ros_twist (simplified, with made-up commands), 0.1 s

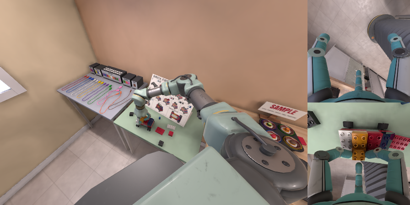R 525 -194 79, -1 3 -100, -98 -17 0, 32, tips 0 -26 133, 21 13 133, -18 11 131. L 270 409 429, 0 0 -100, 25 -97 0, 142, tips 0 82 147, 71 -41 147, -71 -41 147. Base. Head -31 45. Camera 95 -40 724, 60 -36 -71, -51 -86 0

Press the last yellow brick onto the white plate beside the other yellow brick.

right_twist: {linear: {x: 0.000, y: 0.000, z: 0.000}, angular: {x: 0.00, y: 0.00, z: 0.00}}
right_gripper: {position: 0.017}
right_thumb: {thumb_x: 0.000, thumb_y: 0.000, thumb_z: 0.000}
right_index: {index_x: 0.000, index_y: 0.000, index_z: 0.000}
right_middle: {middle_x: 0.000, middle_y: 0.000, middle_z: 0.000}
left_twist: {linear: {x: 0.000, y: 0.000, z: 0.000}, angular: {x: 0.00, y: 0.00, z: 0.00}}
left_gripper: {position: 0.142}
left_thumb: {thumb_x: 0.000, thumb_y: 0.000, thumb_z: 0.000}
left_index: {index_x: 0.000, index_y: 0.000, index_z: 0.000}
left_middle: {middle_x: 0.000, middle_y: 0.000, middle_z: 0.000}
cmd_vel: {linear: {x: 0.000, y: 0.000}, angular: {z: 0.00}}
head: {pan: 0.00, tilt: 0.00}
